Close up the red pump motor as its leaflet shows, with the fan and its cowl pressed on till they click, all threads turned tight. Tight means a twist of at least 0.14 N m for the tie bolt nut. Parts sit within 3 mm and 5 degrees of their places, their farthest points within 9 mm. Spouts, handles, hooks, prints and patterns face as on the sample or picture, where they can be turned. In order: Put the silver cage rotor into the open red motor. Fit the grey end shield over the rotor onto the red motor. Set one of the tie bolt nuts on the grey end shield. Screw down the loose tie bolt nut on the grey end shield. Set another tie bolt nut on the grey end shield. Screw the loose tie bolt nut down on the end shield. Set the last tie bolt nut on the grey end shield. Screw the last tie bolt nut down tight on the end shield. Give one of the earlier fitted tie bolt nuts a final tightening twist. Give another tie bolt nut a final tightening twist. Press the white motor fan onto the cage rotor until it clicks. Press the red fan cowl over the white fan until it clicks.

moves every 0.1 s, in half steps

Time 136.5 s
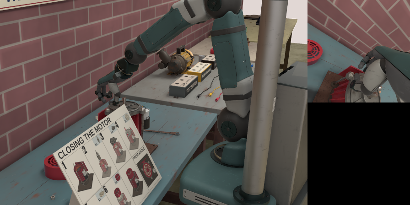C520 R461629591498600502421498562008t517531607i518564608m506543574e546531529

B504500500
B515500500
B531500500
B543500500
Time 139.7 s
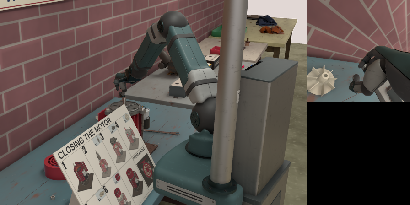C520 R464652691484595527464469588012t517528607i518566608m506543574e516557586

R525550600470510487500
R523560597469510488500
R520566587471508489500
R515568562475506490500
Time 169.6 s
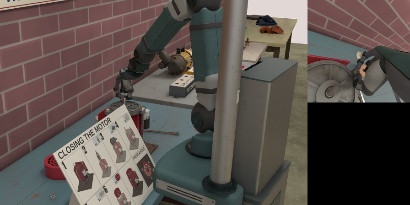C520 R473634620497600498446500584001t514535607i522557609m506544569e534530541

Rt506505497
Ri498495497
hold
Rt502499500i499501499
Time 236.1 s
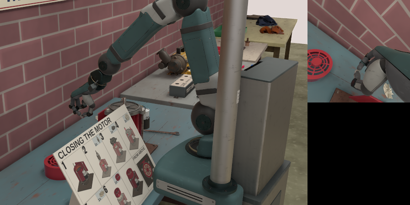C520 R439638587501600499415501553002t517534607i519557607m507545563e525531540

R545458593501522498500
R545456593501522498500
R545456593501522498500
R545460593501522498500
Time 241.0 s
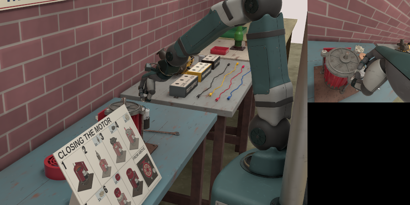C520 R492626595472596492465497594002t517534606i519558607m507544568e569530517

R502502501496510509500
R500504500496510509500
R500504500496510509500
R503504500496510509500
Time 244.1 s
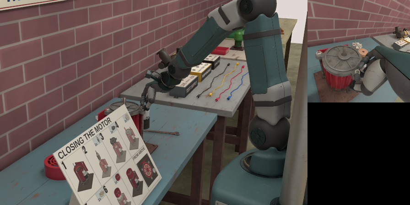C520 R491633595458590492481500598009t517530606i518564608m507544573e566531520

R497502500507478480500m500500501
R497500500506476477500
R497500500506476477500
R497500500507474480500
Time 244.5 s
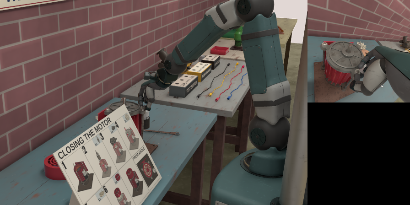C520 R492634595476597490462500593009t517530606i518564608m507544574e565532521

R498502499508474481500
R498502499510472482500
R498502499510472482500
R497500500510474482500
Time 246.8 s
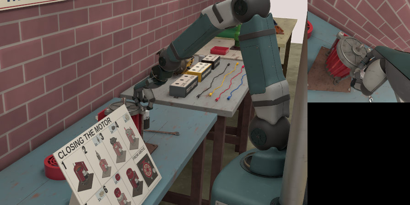C520 R492635595500600500432500574003t518533606i518559608m507544569e563532522

Rt500497500i500505500m500500504
Rt498497500i503504500m500500504
Rt494499500i506501500m500501503
Rt490501500i509498500m500501502
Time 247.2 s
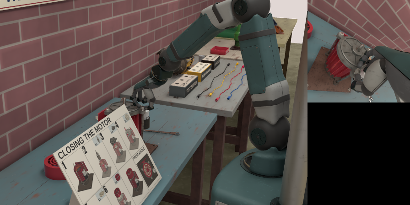C520 R492635595500600501432500574008t514531606i523563608m507544574e563532522

Rt490503500i508496500m500501502
Rt495503500i504495500
Rt501505499i499494499
Rt505507499i496493498m500500501
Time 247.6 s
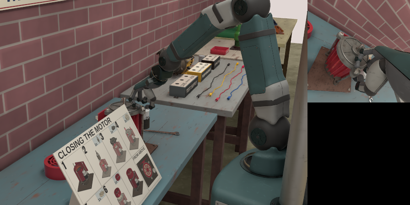C520 R492635595500600500432500574000t508535605i527557607m507545576e563532522

Rt506506499i496494498
Ri497496499
Rt504503499m500500501
Rt504503498i496497498
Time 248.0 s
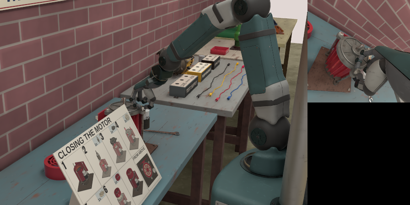C520 R492635595500600501432500574000t510537606i526556608m507545576e563532522

Rt506503498
Ri496497498
Rt506503498i496497498
Rt506504498
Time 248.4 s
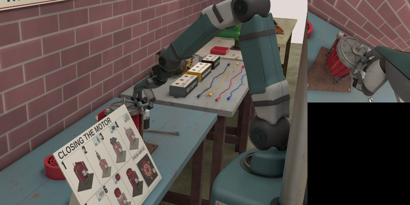C520 R492635595500600500432500574001t514535606i521558608m507545577e563532522

Rt506504498
Rt503499500i498501500
Rt502498500i498503500
Rt502497500i499506500
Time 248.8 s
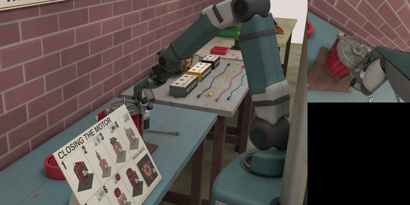C520 R492635595500600500432500574005t518533606i518560608m507545577e563532522

Rt500497499
Rt495499500i504502500
Rt490501500i508499500
Rt489502500i511496499
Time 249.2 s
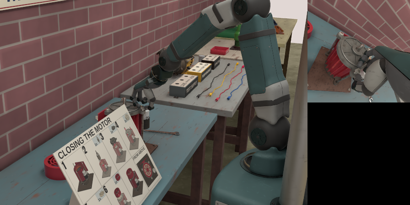C520 R492635595500600500432500574007t512532606i524563608m507545577e563532522

Rt492503500i507495500
Rt498504499i501494499
Rt503506499i496493498
Rt505507499i495493498
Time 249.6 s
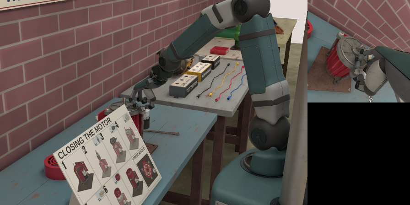C520 R492635595500600500432500574000t508536605i527556607m507545577e563532522

Rt505504499
Ri497496498
Rt505503499i497497498
Rt505503498
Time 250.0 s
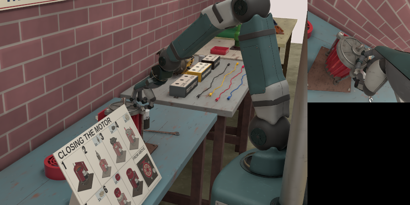C520 R492635595500600500432500574000t510536606i524556608m507545577e563532522

Rt506503498i497497497
Rt506503498i496497497
Rt506503498
Rt506504498i498496498
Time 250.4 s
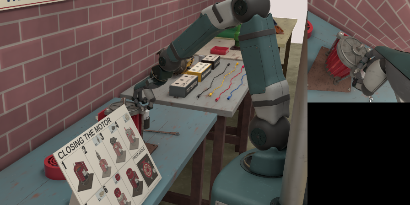C520 R492635595500600500432500574001t515535606i520558608m507545577e563532523

hold
Rt503498500i499502500
Rt503497500i499505500
Rt501496500i499506500
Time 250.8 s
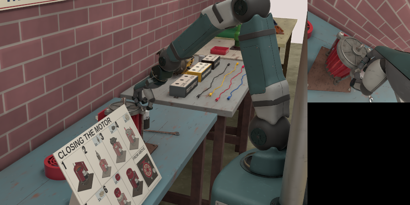C520 R492635595500600500432500574006t519532606i518561608m507545577e563532522

Rt497498500i502504500
Rt492500500i507500500
Rt489502500i510497500
Rt490502500i508496500
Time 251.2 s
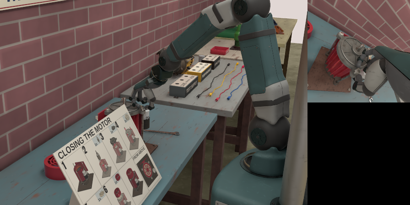C520 R492635595500600500432500574006t510532606i527562608m507545577e563532522

Rt495503500i503495499
Rt501506499i498493498
Rt505508499i496492498
Rt506506499
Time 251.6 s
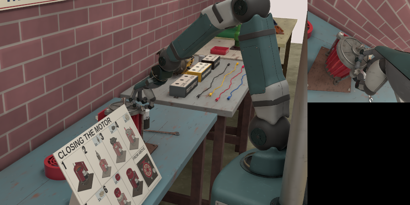C520 R492635595500600501432500574000t509537606i527556608m507545577e563532522

Ri497496498
Rt505503499i496496498
Rt506502498i496497497
Ri496497497
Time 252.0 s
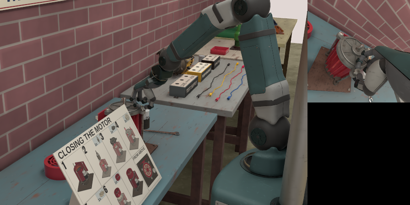C520 R492635595500600500432500574000t511536606i524557608m507545577e563532522

Rt507503497i496496497
Rt506504498i496496498
Rt506504498
Rt505504498
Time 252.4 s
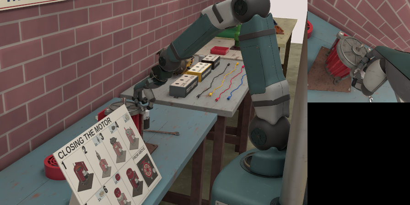C520 R492635595500600500432500574002t517535606i519558608m507545577e563532523

Rt503498500i499501500
Rt502497500i499504500
Rt502497500i499506500
Rt499498500i501504500
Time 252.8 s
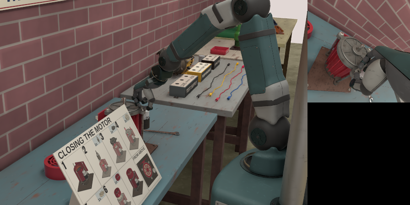C520 R492635595500600500432500574007t519531606i518562608m507545577e563532522

Rt494499500i505502500
Rt490501500i509498500
Rt489502500i510496500
Rt493503500i506495499
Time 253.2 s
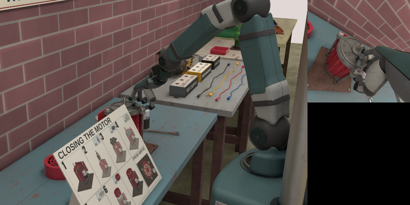C520 R492635595500600500432500574005t508532606i528561608m507545577e563532522

Rt499505500i500494499
Rt504507499i496493498
Rt505507498i495493498
Rt505504499
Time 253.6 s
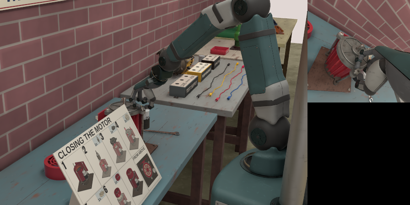C520 R492635595500600500432500574000t509537606i526556608m507545577e563532522

Ri497496498
Rt505503498i496496497
Rt506503498i496497497
Rt507503497i496496497
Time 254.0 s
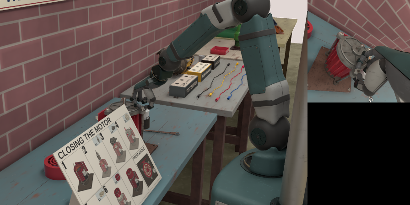C520 R492635595500600500432500574001t512535606i523557608m507545577e563532522

Ri496496497
Rt506504498
Rt505504498i498496498
hold
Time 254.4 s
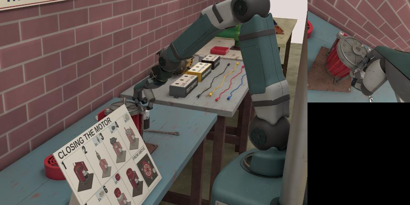C520 R492635595500600500432500574002t517534606i518558608m507545577e563532523

Rt502498500i499503500
Rt502497500i500506500
Rt501497500
Rt496498500i503503500
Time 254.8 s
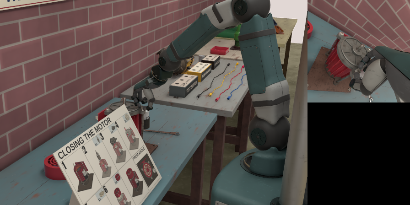C520 R492635595500600500432500574008t519531606i518563608m507545577e563532522

Rt491500500i507499500
Rt489502500i510497500
Rt491503500i507496500
Rt497504499i503495499
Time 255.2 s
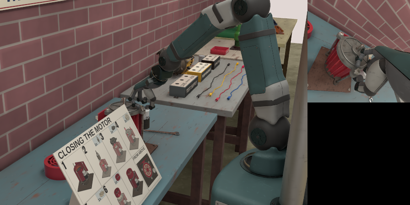C520 R492635595500600500432500574004t507533606i528560608m507545577e563532522

Rt502506499i498493498
Rt505507499i496492498
Rt505505499i496495498
hold
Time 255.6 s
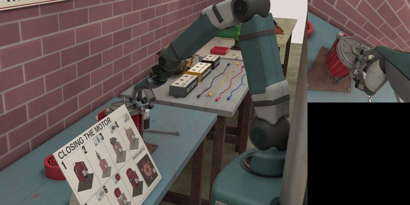C520 R492635595500600501432500574000t509537606i526556608m507545577e563532522

Rt505503499i496496498
Rt506503498i496496497
Rt507503498i496496497
Rt507503497i496496497
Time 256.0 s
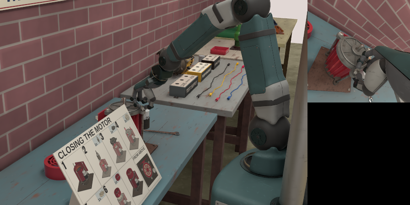C520 R492635595500600500432500574001t513535607i522558608m507545577e563532522

Rt506504497i496496497
Rt505504497
Rt504504498
Rt502498500i500501500
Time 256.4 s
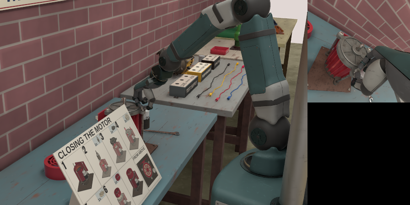C520 R492635595500600500432500574002t518534606i518558608m507545577e563532522

Rt502497500i500504500
Rt501497500i499505500
Rt498498500i501504500
Rt493499500i506501500
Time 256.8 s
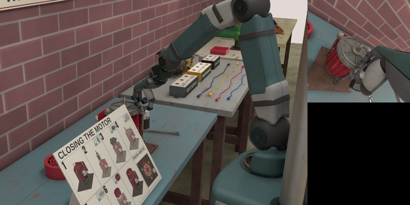C520 R492635595500600500432500574008t518531606i519563608m507545577e563532522

Rt489501500i509498500
Rt489502500i509496500
Rt495503500i505495499
Rt501506500i500494499
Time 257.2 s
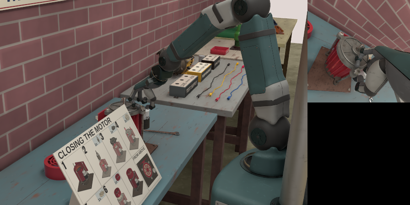C520 R492635595500600500432500574003t507533606i529559608m507545577e563532522

Rt504508499i496493498
Rt505506499i495494498
hold
Rt505503498i497496498
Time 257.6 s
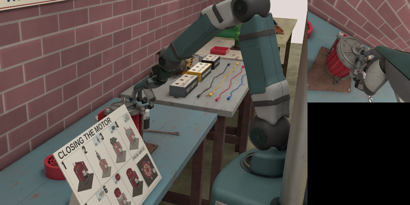C520 R492635595500600501432500574000t510537606i525557608m507545577e563532522

Rt505503498i497496498
Rt506503498i496496498
Rt506503498
Rt506504497i496496497
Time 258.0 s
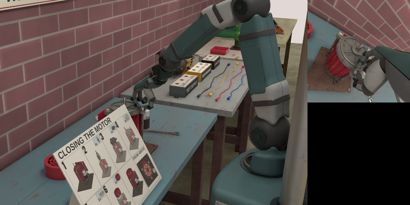C520 R492635595500600500432500574002t514535607i522558609m507545577e563532522

Rt506504497i497496497
hold
Rt503499500i499501500
Rt502498500i499503500
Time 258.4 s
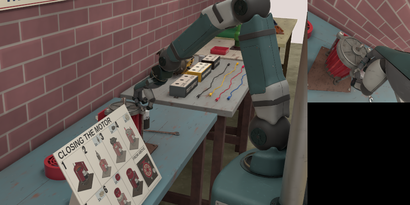C520 R492635595500600500432500574003t518534606i518559608m507545577e563532522

Rt502497500i499505500
Rt499497500i500504500
Rt495498500i504502500
Rt490500500i508499500
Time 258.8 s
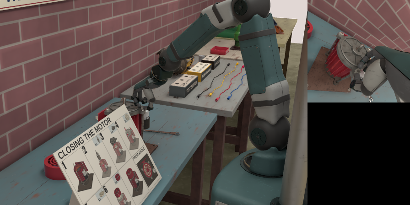C520 R492635595500600500432500574008t516531606i520563608m507545577e563532522

Rt489502500i510497500
Rt492503500i507496499
Rt498505500i502495499
Rt503507499i497493498
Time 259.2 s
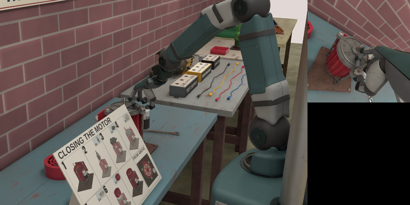C520 R492635595500600500432500574002t507535606i528558607m507545577e563532522

Rt505508498i495492498
Rt505504499i496495499
hold
Rt505503498
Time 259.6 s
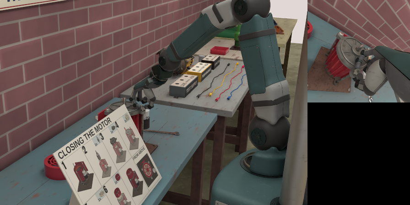C520 R492634595500600501432500574000t510537606i525557608m507545577e563532522

Rt506503498i497496497
Rt507503498i496497497
Ri495497497
Rt507504497i496496497
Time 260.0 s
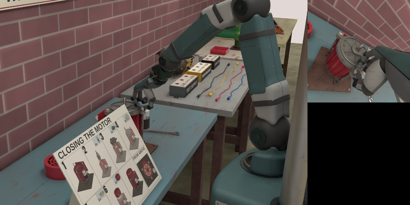C520 R492635595500600500432500574002t515535606i521558608m507545577e563532522

hold
Rt504504498i499495498
Rt502498500i499502500
Rt502497500i499505500
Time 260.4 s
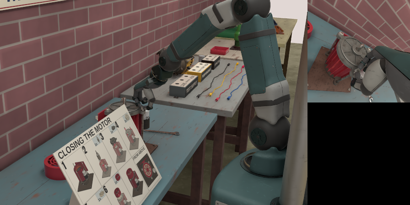C520 R492635595500600500432500574004t518533606i518559608m507545577e563532522

Rt501497500
Rt497498500i502503500
Rt492500500i507500500
Rt489501500i510498500
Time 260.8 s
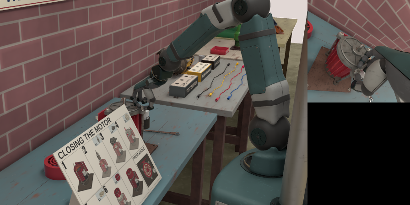C520 R492635595500600500432500574007t514531606i523563608m507545577e563532522

Rt490502500i509496500
Rt496503500i504495499
Rt501506499i498493498
Rt505508499i495493498
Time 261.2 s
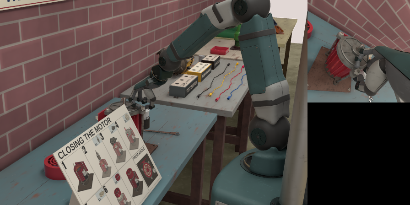C520 R492635595500600500432500574001t508535606i528557607m507545577e563532522

Rt506506499i496494498
hold
Rt505503499i497496498
Rt505502498i496496498
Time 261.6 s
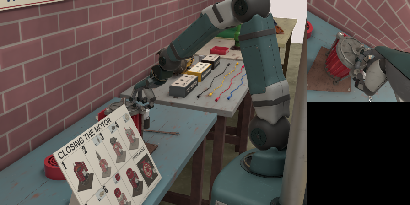C520 R492634595500600501432500574000t510536606i526557608m507545577e563532522

Rt506502498i495497498
Rt507503497
Ri496496497
Rt506504497
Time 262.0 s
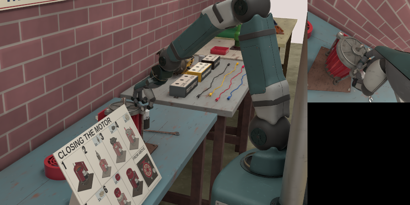C520 R492635595500600500432500574001t515535606i521558608m507545577e563532522

Rt505504498
Rt503498501i499501500
Rt502497500i499504500
Rt501496500i499506500
